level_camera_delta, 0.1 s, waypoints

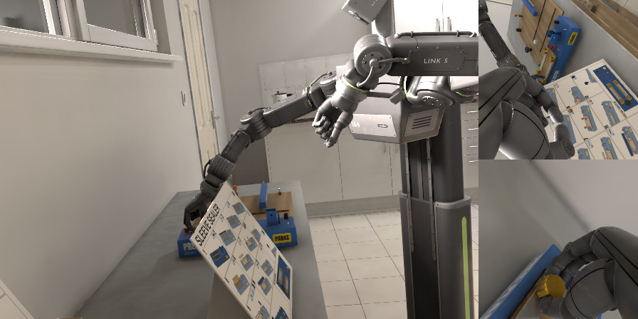R -185 450 1345, 1 100 -1, -99 1 -11, 17, tips 11 24 104, 20 54 105, 6 53 104, -8 35 48, -18 35 43. L 162 167 920, -53 82 -22, 9 -21 -97, 0, tips 15 -31 91, 16 -48 92, 6 -37 62, -8 -34 56, -18 -33 50. Base. Camera 535, -2 18 98, 99 13 0

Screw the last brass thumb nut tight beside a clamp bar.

R500500500501531501486t502506499i499497499m500498499r500499501l501499500 L499500499500499500500t500500500i500500500m500500500r500500500l500500500 B500500501
